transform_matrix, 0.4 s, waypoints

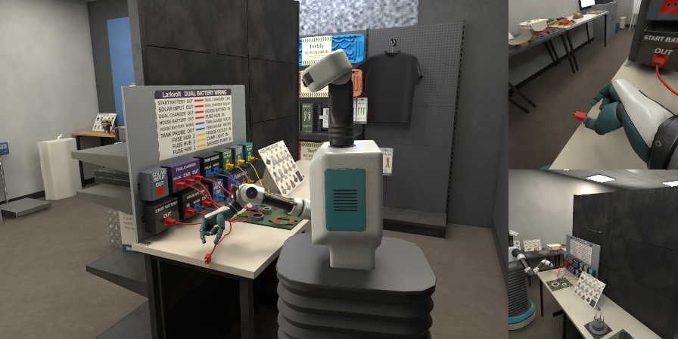R 458 -239 918, -2 65 -76, 100 2 -1, 16, tips 15 25 125, 15 69 125, 6 44 74, -10 40 66, -21 39 59. Base. Camera 19 961 1453, 21 -95 -21, -98 -21 -2
matrix: -0.009 1.000 -0.016 0.458 0.756 0.018 0.655 -0.239 0.655 -0.006 -0.756 0.918; gripper: 0.016; thumb: 0.015 0.025 0.125; index: 0.015 0.069 0.125; middle: 0.006 0.044 0.074; ring: -0.010 0.040 0.066; little: -0.021 0.039 0.059
base: 0.000 0.000 0.000

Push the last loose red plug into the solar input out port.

matrix: -0.004 1.000 -0.023 0.458 0.756 0.018 0.654 -0.210 0.654 -0.015 -0.756 0.886; index: 0.016 0.069 0.126; middle: 0.006 0.043 0.075; little: -0.022 0.039 0.060
